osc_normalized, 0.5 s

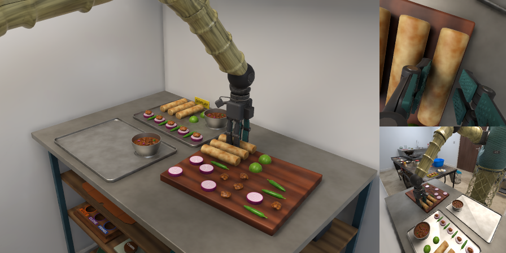R 917 -418 55, 0 0 -100, 99 -14 0, 44. Base. Camera -115 -866 639, 76 48 -43, 53 -85 0

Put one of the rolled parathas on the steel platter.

[-0.001, -0.001, -0.038, 0.002, 0.005, 0.001, 0.38, 0.000, 0.000, 0.000]
